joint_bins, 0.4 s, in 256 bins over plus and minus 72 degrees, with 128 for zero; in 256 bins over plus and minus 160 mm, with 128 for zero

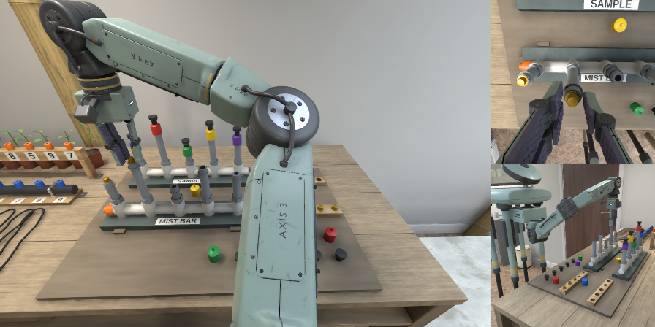R joints 16 121 -74 83 -60 108 -106, 639 270 233, 0 0 -100, 3 -100 0, 24. Torso joints 602. Base. Head 0 35. Camera 244 0 488, 81 0 -58, 0 -100 0

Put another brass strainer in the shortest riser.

127 129 129 125 129 130 127 50 128 128 128 128 128 128
